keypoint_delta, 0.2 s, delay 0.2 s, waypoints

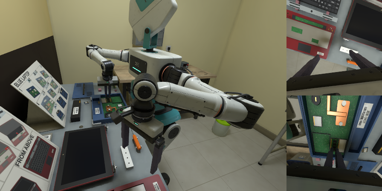R -221 468 881, -9 95 29, -95 0 -31, 10. L 17 395 325, 0 100 0, -73 0 68, 128. Base. Camera 512, 4 45 89, 100 -9 0

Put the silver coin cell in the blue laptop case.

R473484527521506473509505483 L500499501 B500500500
